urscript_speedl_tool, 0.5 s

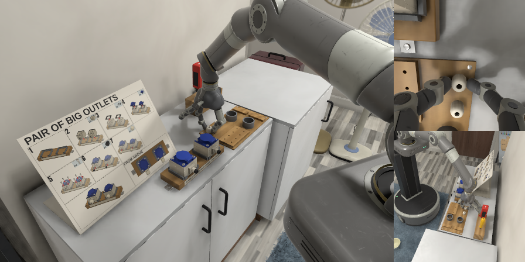R 45 644 934, 0 100 0, -78 0 63, 22, tips 0 -24 176, 30 125 157, 0 21 179, -30 125 157. Base. Camera 674, 0 58 81, 100 1 0

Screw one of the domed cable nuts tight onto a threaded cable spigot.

speedl(in_tool([0.002, 0.003, -0.040, 0.00, 0.00, -0.02]), a=5)
rq_move(246)
set_thumb([0.000, 0.014, -0.005])
set_index([0.000, -0.025, 0.020])
set_middle([0.000, -0.024, -0.009])
set_ring([0.000, -0.025, 0.020])
set_base([0.000, 0.000, 0.000])
